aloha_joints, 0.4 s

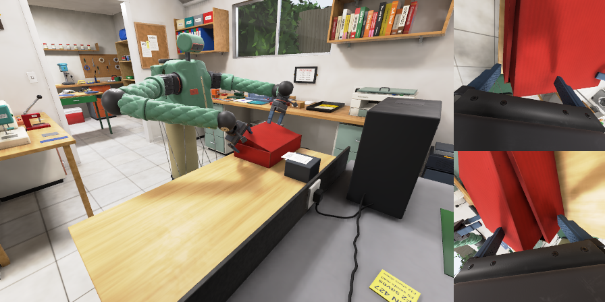R joints 88 57 -97 97 132 -60 31, 781 -239 93, -10 72 -68, -17 -69 -70, 110. L joints 77 36 -74 99 95 -84 61, 788 42 131, -8 -36 -93, 1 -93 36, 110. Torso joints 573. Base. Camera 1409 -1026 468, -63 67 -39, 73 68 -2
[1.349, 0.623, -1.286, 1.721, 1.658, -1.464, 1.063, 1.00, 1.529, 1.001, -1.697, 1.699, 2.312, -1.051, 0.547, 1.00, 0.573, 0.000, 0.000, 0.000]

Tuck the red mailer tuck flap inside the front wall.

[1.423, 0.594, -1.320, 1.733, 1.623, -1.543, 0.888, 1.00, 1.529, 1.001, -1.698, 1.699, 2.311, -1.051, 0.547, 1.00, 0.573, 0.000, 0.000, 0.000]
